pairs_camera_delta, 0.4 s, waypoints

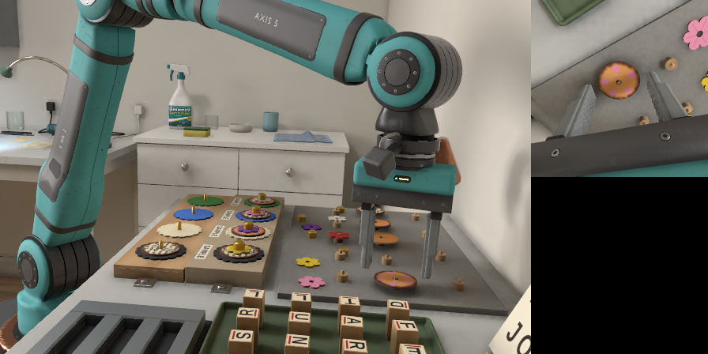R 158 102 621, -4 98 21, -93 -11 34, 60. Camera 264, 3 -98 -21

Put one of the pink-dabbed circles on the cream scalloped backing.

position x=+0 y=+14 z=+3 rotation rx=-0.1 ry=-0.1 rz=-0.2
